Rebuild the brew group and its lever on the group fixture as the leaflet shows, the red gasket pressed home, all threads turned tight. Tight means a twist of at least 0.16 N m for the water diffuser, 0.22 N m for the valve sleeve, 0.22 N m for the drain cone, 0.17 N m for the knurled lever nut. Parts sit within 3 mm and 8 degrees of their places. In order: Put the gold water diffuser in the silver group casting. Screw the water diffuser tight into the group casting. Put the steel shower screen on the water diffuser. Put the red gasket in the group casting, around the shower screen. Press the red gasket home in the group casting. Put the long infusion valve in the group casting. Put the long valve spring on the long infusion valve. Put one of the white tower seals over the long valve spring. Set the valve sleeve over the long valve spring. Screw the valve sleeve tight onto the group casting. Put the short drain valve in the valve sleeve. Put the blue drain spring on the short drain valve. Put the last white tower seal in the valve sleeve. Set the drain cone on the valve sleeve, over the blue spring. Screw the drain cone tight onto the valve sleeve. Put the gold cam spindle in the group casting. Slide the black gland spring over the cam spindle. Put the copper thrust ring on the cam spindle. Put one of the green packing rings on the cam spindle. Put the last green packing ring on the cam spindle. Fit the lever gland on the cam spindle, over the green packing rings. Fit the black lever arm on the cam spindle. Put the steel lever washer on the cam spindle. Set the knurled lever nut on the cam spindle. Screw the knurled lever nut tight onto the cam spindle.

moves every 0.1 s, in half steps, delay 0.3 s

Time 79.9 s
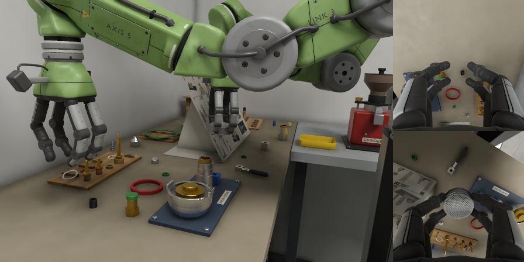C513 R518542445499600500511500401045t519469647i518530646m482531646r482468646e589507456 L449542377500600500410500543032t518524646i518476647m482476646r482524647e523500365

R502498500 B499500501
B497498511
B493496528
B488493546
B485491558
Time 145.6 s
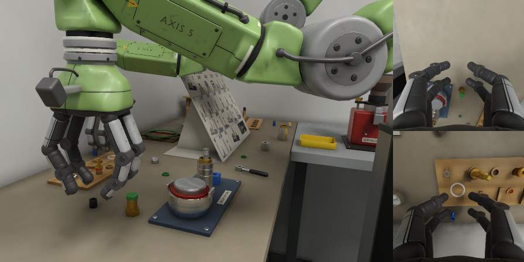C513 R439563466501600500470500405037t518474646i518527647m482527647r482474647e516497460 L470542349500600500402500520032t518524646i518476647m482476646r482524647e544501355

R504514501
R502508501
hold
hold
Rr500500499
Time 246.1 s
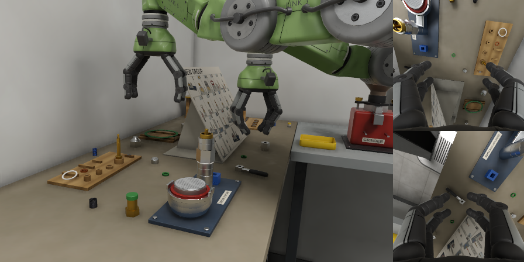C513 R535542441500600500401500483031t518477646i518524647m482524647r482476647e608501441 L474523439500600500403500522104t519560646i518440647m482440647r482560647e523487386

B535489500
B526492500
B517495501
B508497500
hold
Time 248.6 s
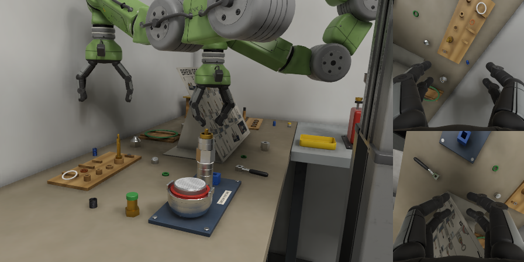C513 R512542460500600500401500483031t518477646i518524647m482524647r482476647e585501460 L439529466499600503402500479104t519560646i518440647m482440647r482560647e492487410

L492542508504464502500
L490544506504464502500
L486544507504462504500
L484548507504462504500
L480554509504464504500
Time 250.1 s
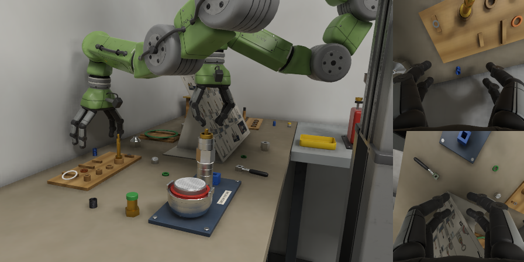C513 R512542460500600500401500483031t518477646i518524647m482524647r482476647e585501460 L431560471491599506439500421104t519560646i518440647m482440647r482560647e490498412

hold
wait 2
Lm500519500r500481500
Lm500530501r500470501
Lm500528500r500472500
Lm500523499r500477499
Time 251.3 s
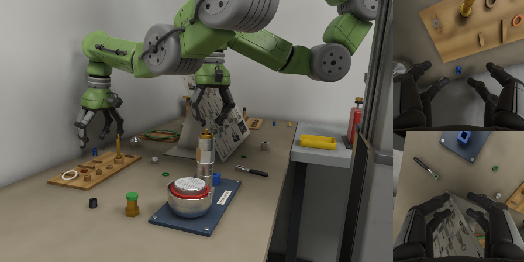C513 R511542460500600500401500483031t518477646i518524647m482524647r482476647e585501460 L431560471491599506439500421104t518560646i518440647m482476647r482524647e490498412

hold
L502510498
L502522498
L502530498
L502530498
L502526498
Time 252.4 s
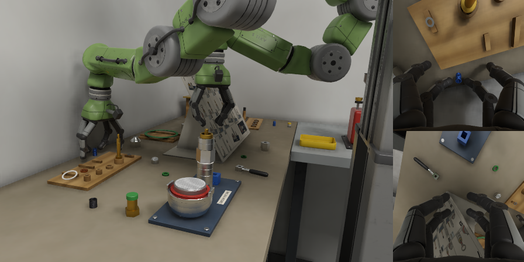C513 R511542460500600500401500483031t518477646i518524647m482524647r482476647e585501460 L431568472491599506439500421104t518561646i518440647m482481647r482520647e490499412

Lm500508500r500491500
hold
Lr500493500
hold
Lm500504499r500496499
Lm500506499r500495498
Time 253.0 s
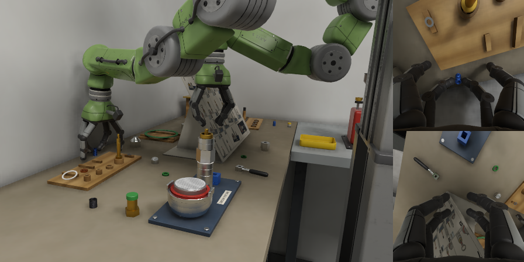C513 R511542460500600500401500483031t518477646i518524647m482524647r482476647e585501460 L431568472491599506439500421104t519561646i518440647m482486647r482513647e490499412

Lm500508498r500493497
Lm500509498r500492497
Lm500510497r500491497
Lm500511496
hold
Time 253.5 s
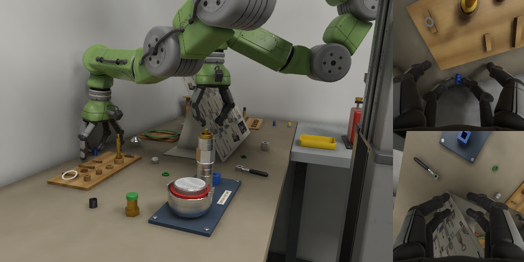C513 R511542460500600500401500483031t518477646i518524647m482524647r482476647e585501460 L431568472491599506439500421104t519561646i518440647m482488647r482512647e490499412

hold
L502494498
L502488498
L500482498
L502480496
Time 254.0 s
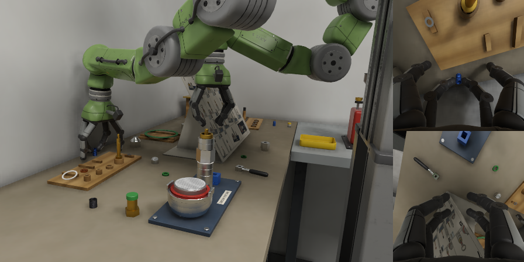C513 R511542460500600500401500483031t518477646i518524647m482524647r482476647e585501460 L431568472491599506439500421104t519561646i518440647m482489647r482513647e490499412

L502478498
L502480498
L500486498
hold
hold
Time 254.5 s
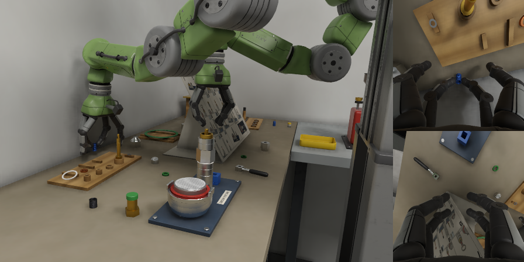C513 R511542460500600500401500483031t518477646i518524647m482524647r482476647e585501460 L431564471491599506439500421104t519561646i518440647m482489647r482513647e490499412

hold
L508482494
L517466489
L531446475
L544432466500502500500
L552418462500504500500
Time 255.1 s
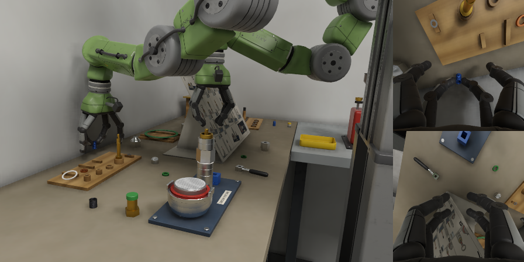C513 R511542460500600500401500483031t518477646i518524647m482524647r482476647e585501460 L431562471491599506439500421104t518561646i518440647m482489647r482513647e490499412

L556410466498506498500
L557406468498506498500
L555408470
L555414470498504498500
L553420472498504498500
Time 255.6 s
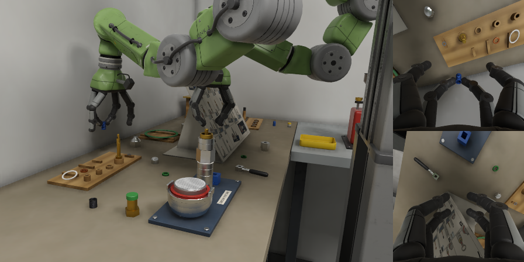C513 R512542460500600500401500483031t518477646i518524647m482524647r482476647e585501460 L442544464491599507437500423104t519561646i518440647m482489647r482513647e498503405

L543440476
L531462481
L517482489
L506494496
Le508476490
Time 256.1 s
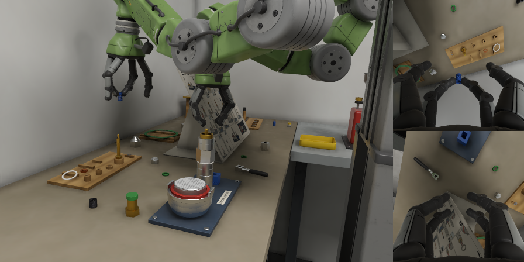C513 R512542460500600500401500483031t518477646i518524647m482524647r482476647e585501460 L455523457491599507434500425104t519561646i518440647m482489647r482513647e505496400

Le508478490
hold
hold
hold
B494502500
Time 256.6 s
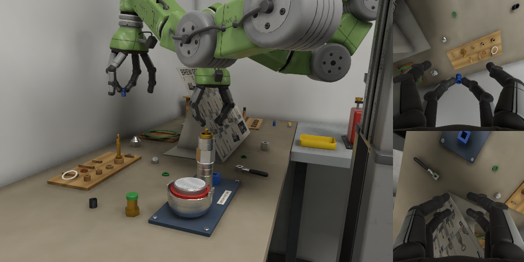C513 R511542460500600500401500483031t518477646i518524647m482524647r482476647e585501460 L457521456492599506434500425104t519561646i518440647m482489647r482513647e506494399

B484505500
B471509500
B460513500
B450516499
B443519499
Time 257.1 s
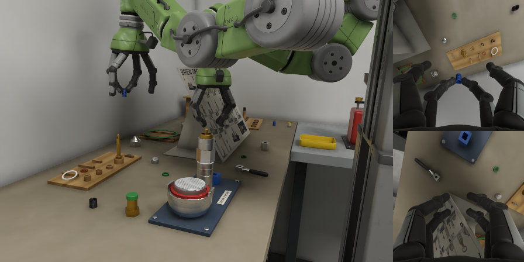C513 R513542459501600499401500483031t518477646i518524647m482524647r482476647e587501458 L458522455493600506434500425104t519561646i518440647m482489647r482513647e508494398

B438520499
B435521500
B435521500
B437521500
B441519499
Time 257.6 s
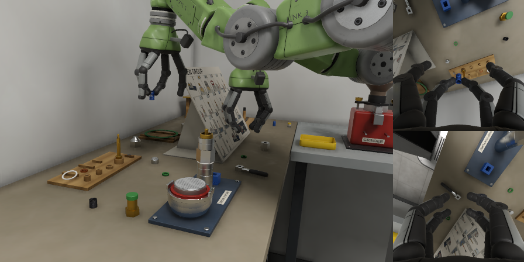C513 R535541441500600500401500483031t518477646i518524647m482524647r482476647e609501442 L481521437492599507434500425104t519561646i518440647m482489647r482513647e530494381

B448517499
B457514500
B467511500
B478507500
B490503500
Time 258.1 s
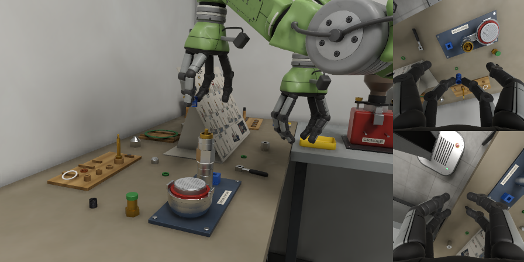C513 R561541420500600500401500484031t518477646i518524647m482524647r482476647e634501421 L506521416492599507434500425104t519561646i518440647m482489647r482513647e555494360

hold
hold
hold
hold
hold
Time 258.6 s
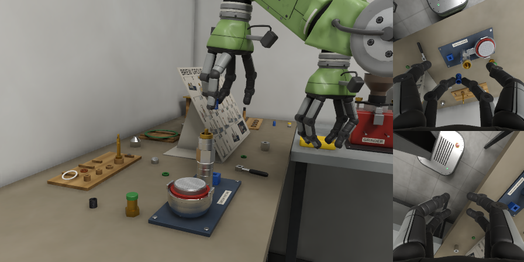C513 R569541414500600500401500483031t518477646i518524647m482524647r482476647e642501414 L515521410492599507434500425104t518561646i518440647m482489647r482513647e563494354

hold
hold
hold
hold
L494496494
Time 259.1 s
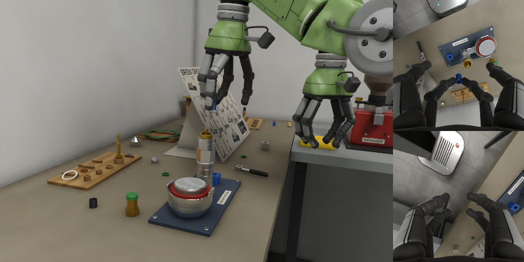C513 R569542414500600500401500483031t518477646i518524647m482524647r482476647e642501414 L514521410492599507434500425104t518561646i518440647m482489647r482513647e563494354

L489494486
L485506473500500498500e496498488
L487524467e501506482
L491530474e503512484
L496526488500500500500e504512494
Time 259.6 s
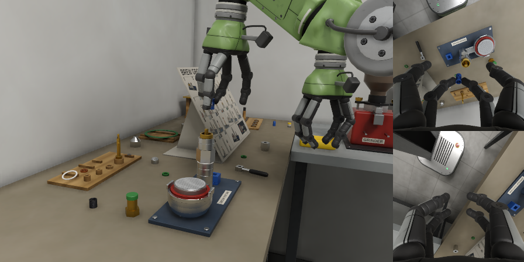C513 R568542414500600500401500483031t518477646i518524647m482524647r482476647e642501414 L513521409492599506434500425104t519561646i518440647m482489647r482513647e563493353

L500514496e502506498
L502506500
hold
hold
hold
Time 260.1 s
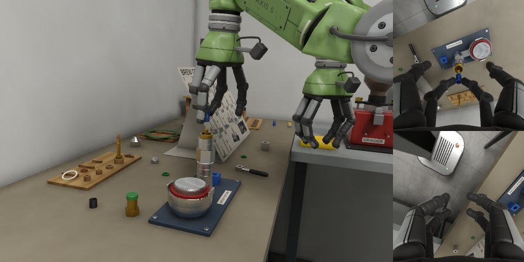C513 R569542414500600500401500483031t518477646i518524647m482524647r482476647e642501414 L510527405494600506434500425104t519561646i518440647m482489647r482513647e563495350

hold
hold
L502504498
L502510498
L502512498e502502498
L500512498e502500498
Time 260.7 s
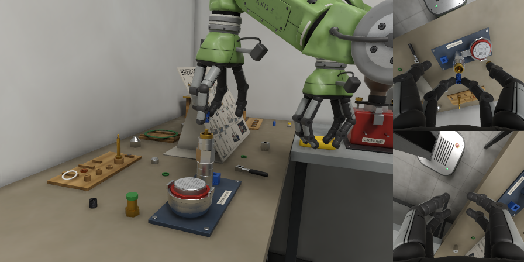C513 R569542414500600500401500483031t518477646i518524647m482524647r482476647e642501414 L510527405493600506434500425104t519561646i518440647m482489647r482513647e563496350

L500512496e502502498
L502514496e502508500
L502518498e502510498
L502522498
L502520498
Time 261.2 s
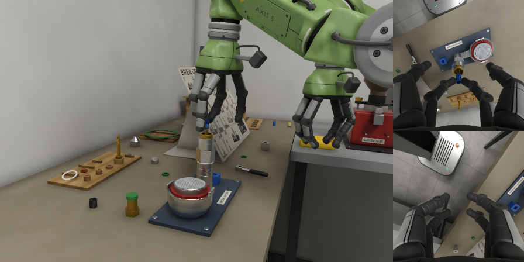C513 R569542414500600500401500483031t518477646i518524647m482524647r482476647e642501414 L510530405493600506434500425104t519561646i518440647m482489647r482513647e564497349

L502514498
L502508498
hold
hold
Lm500489500r500508500
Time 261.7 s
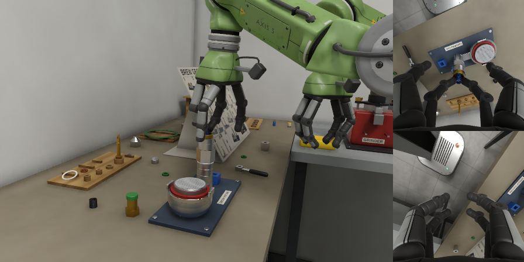C513 R569542414500600500401500483031t518477646i518524647m482524647r482476647e642501414 L510535405493600506434500425104t519561646i518440647m482489647r482513647e565499349

Lm500484500r500512500
Lm500485499r500516499
Lm500493500r500505500
Lm500503500r500498500
Lm500506500r500494500
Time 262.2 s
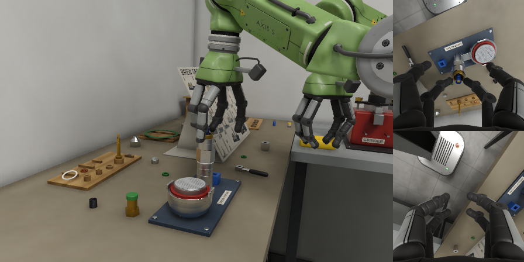C513 R569542414500600500401500483031t518477646i518524647m482524647r482476647e642501414 L510535405493600506434500425104t519561646i518440647m482478647r482521647e565500349

hold
hold
hold
L502488500
L502478500
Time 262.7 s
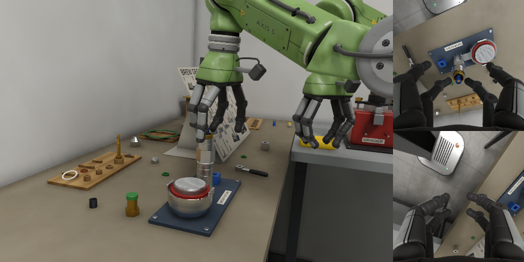C513 R569542414500600500401500483031t518477646i518524647m482524647r482476647e642501414 L510535405493600506434500425104t519561646i518440647m482480647r482520647e565500349

L502472498
L502476498
L500484498
hold
hold
hold
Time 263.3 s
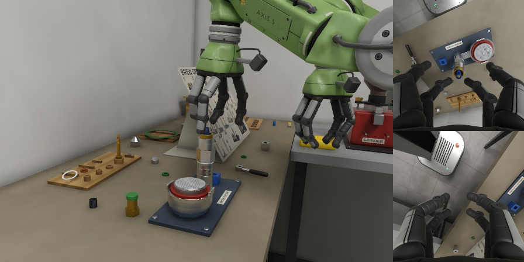C513 R569542414500600500401500483031t518477646i518524647m482524647r482476647e642501414 L511531405493600506434500425104t519561646i518440647m482480647r482520647e564497349

L502498498t500488500i500512500m500475500r500526500
Lt500493500i500506500m500472501r500528501
Lt500502500i500498500m500468500r500532500
Lt500511501i500488500m500473499r500526499
Lt500516500i500484500m500480499r500524499
Lt500513501i500485500m500486500r500519499
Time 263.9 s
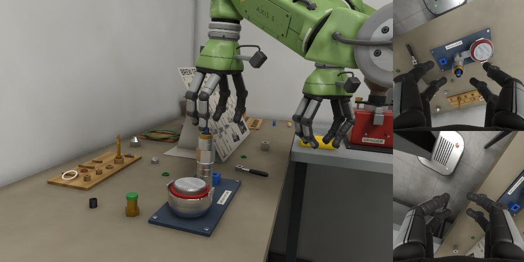C513 R569542414500600500401500483031t518477646i518524647m482524647r482476647e642501414 L510530405493600506434500425092t518554646i518446647m482468648r482532648e564496349

Lt500509500i500491500m500490500
Lm500492499
Lt500502499
hold
Lt500492500i500505500m500505500r500494500
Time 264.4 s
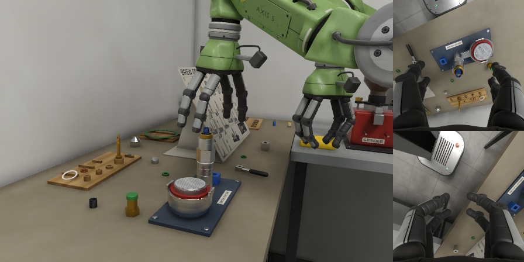C513 R569542414500600500401500483031t518477646i518524647m482524647r482476647e642501414 L510530405493600506434500425126t519572647i518427647m482431648r482573647e564496349

Lt500487500i500511500m500511500r500489500
L502498498t500488500i500511500m500511500r500489500
Lt500492499i500510499m500511499r500490499
Lt500495500i500510500m500511500r500490500
Lt500496500i500510500m500511500r500489500
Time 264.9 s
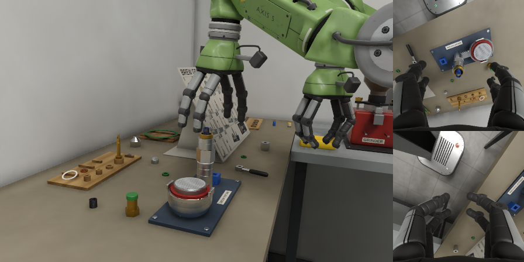C513 R569542414500600500401500483031t518477646i518524647m482524647r482476647e642501414 L510530405493600506434500425117t519566647i518432647m482433647r482567647e564496349

Lt500495500i500511500m500512500r500488500
Lt500494500i500511500m500511500r500489500
Lt500493500i500511500m500512500r500489500
Lt500492500i500511500m500512500r500488500
Lt500491500i500511500m500512500r500488500
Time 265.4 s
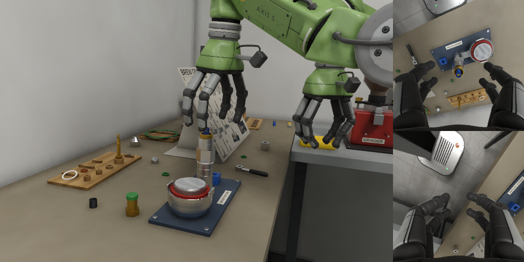C513 R569542414500600500401500483031t518477646i518524647m482524647r482476647e642501414 L510530405493600506434500425090t518555647i518449647m482450647r482550647e564496349

Lt500491500i500512500m500512500r500488500
Lt500491500i500512500m500505500r500490500
Lt500489500i500506500m500505500r500494500
Lt500488500i500505500m500504500r500496500
Lt500495499i500509498m500509498r500491498
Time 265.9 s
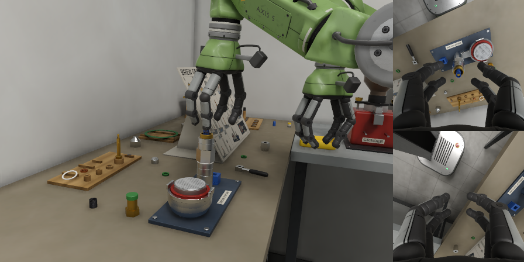C513 R569542414500600500401500483031t518477646i518524647m482524647r482476647e642501414 L510530405493600506434500425060t518542647i518466647m482468647r482533647e564496349

Lt500481494i500531488m500531488r500470488
Lt500496500i500499500m500499500r500501500
Lm500491503
Lt500506503
hold
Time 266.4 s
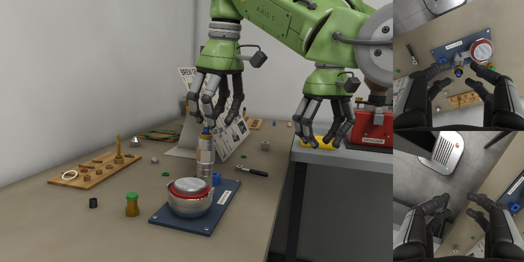C513 R569542414500600500401500483031t518477646i518524647m482524647r482476647e642501414 L510530405493600506434500425026t518526645i518484644m482483644r482516644e564496349

hold
hold
R500496488 L492488492
R499496474500496500500 L483480481498500498500
R498504456500486500500 L464478461496500496500
R500518444500476500500 L444486444492500494500
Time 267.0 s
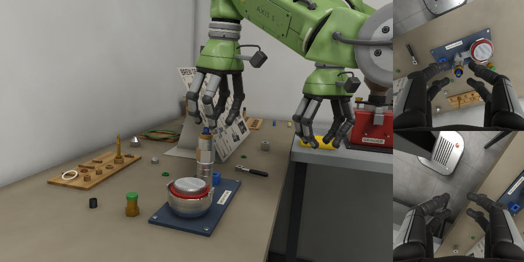C513 R569542414500600500401500483031t518477646i518524647m482524647r482476647e642501414 L510530405493600506434500425035t518526647i518474647m482474647r482526647e564496349

R510534446500470500500 L432500437492498492500
R520542459500468502500 L434516441492498492500e464464491
R519540475500478502500 L452524456
R515530485498488500500 L475522475498500500500
R508518492 L492516488
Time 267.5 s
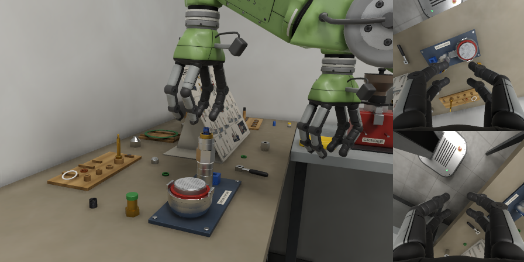C513 R569545404500600500405501469031t518477646i518524647m482524647r482476647e641504417 L500527395498600502434500425036t518526647i518474647m482474647r482526647e558490348

hold
hold
hold
hold
hold
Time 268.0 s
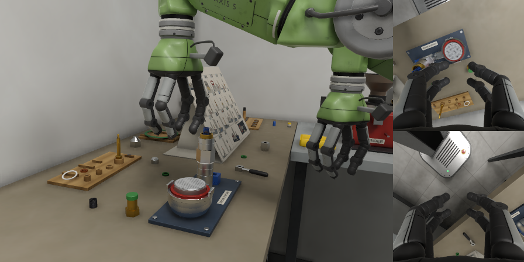C513 R572552400500600500409500459031t518477646i518524647m482524647r482476647e644507419 L492531388500600500434500424036t518526647i518474647m482474647r482526647e554488346

R500498496
hold
hold
R502500498
hold
hold
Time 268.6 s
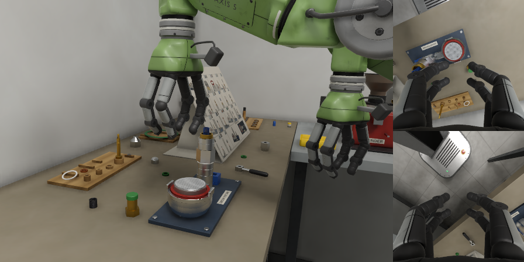C513 R571552400500600500409500459031t518477646i518524647m482524647r482476647e644507419 L493531388500600500435500424036t518526647i518474647m482474647r482526647e554489346

B502500500
B509498500
B519496500
B529494501
B538493501
B545491501
R494502504500500500500 B552489501
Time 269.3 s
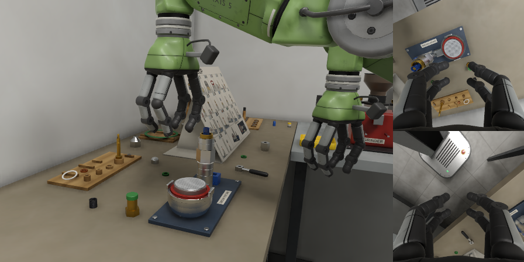C513 R569551401500600500409500459031t518477646i518524647m482524647r482476647e641507421 L491531389500600500435500424036t518526647i518474647m482474647r482526647e551489348

B556489501
R502500500 B558489501
B557489501
B556488502
B553489502
